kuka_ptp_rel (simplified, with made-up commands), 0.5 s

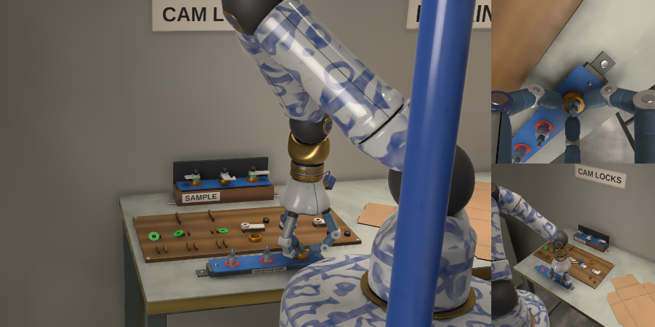R joints -39 47 -58 132 69 43 118, 391 -59 17, 0 1 -100, -99 16 0, 28, tips 0 -23 132, 20 10 132, -19 10 132. Torso joints 532. Base. Camera -553 733 621, 77 -54 -33, -56 -83 3

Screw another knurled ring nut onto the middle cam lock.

PTP_REL {A1 6.53, A2 -3.41, A3 3.39, A4 -8.05, A5 -12.25, A6 0.87, A7 -27.87}
GRIP(32.4)
SET_thumb({thumb_x 0.0, thumb_y -1.0, thumb_z 1.0})
SET_index({index_x 0.8, index_y 2.1, index_z 1.1})
SET_middle({middle_x -1.3, middle_y 1.4, middle_z 0.6})
